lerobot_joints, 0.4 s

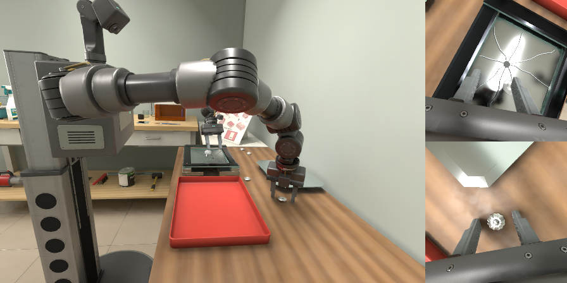R joints 100 27 -124 71 -48 19 -92, 669 -258 19, 15 21 -97, 80 -60 0, 54. L joints 102 40 -112 111 -43 10 -98, 516 143 78, 6 -51 -86, -99 -15 1, 54. Torso joints 670. Base. Camera 293 -803 366, 21 94 -26, 98 -21 4
{"right_j1.pos": 99.9, "right_j2.pos": 26.8, "right_j3.pos": -124.3, "right_j4.pos": 71.2, "right_j5.pos": -48.4, "right_j6.pos": 19.0, "right_j7.pos": -92.3, "right_grip.pos": 49, "left_j1.pos": 101.8, "left_j2.pos": 39.7, "left_j3.pos": -111.8, "left_j4.pos": 110.5, "left_j5.pos": -43.3, "left_j6.pos": 9.8, "left_j7.pos": -98.2, "left_grip.pos": 49, "t1.pos": 670.2, "forward.pos": 0.0, "left.pos": 0.0, "turn_left.pos": 0.0}

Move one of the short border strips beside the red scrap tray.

{"right_j1.pos": 106.8, "right_j2.pos": 26.1, "right_j3.pos": -118.8, "right_j4.pos": 82.8, "right_j5.pos": -58.4, "right_j6.pos": 14.5, "right_j7.pos": -73.3, "right_grip.pos": 49, "left_j1.pos": 106.3, "left_j2.pos": 40.8, "left_j3.pos": -110.9, "left_j4.pos": 114.8, "left_j5.pos": -48.6, "left_j6.pos": 6.7, "left_j7.pos": -87.2, "left_grip.pos": 49, "t1.pos": 670.3, "forward.pos": 0.0, "left.pos": 0.0, "turn_left.pos": 0.0}
